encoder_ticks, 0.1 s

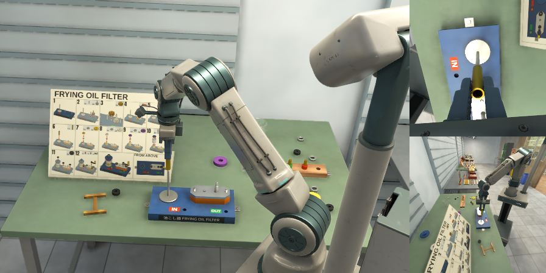R joints -7 40 -34 93 26 56 109, 585 -160 209, 0 0 -100, 57 -82 0, 14. Torso joints 599. Base. Camera -195 785 1060, 47 -70 -54, -81 -58 4
1974,2499,1657,3104,2344,2682,3286,14,599,0,0,2048

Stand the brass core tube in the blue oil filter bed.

1974,2501,1658,3105,2345,2679,3286,9,599,0,0,2048
